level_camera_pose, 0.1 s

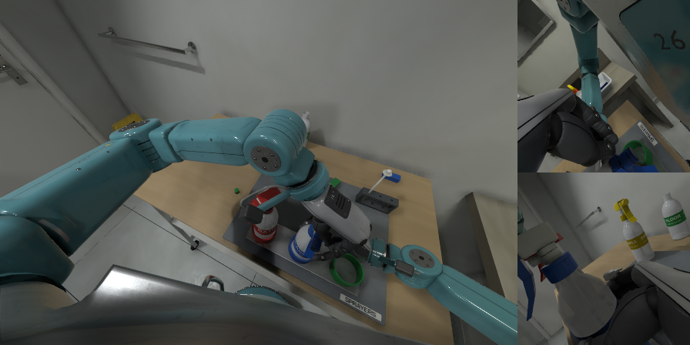R 134 466 140, -93 31 -18, -19 0 98, 60, tips 15 9 124, 21 84 125, 4 84 125. L 135 329 95, 14 99 -8, -87 16 46, 0, tips 13 -43 123, 22 -51 125, 4 -53 125. Base. Camera 1397, 0 78 62, 100 0 0
R533617285407531482481500598060t500500500i500500500m500500500 L534582274514599492413516546000t500500500i500500500m500500500 B500500500

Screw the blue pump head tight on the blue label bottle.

R533617285407531482481500598045t501519498i499488499m500493499 L534580277511599495409512540000t501498500i500502499m500501500
